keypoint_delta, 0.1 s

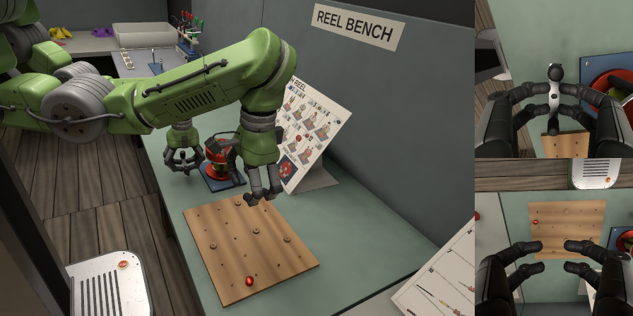R 45 371 418, 0 100 0, -42 0 91, 29, tips 18 -23 131, 18 22 130, -18 22 131, -18 -22 131. L -136 542 708, 0 100 0, 95 0 30, 10, tips 18 14 130, 18 -13 130, -18 -13 131, -18 14 131. Base. Camera 588, 3 57 82, 100 -6 0

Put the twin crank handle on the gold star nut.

R500500500498500504501500496t500500500i500500499m500499500r500501500 L502445499490501498510500504t500497498i500508496m500508495r500491495 B500500500
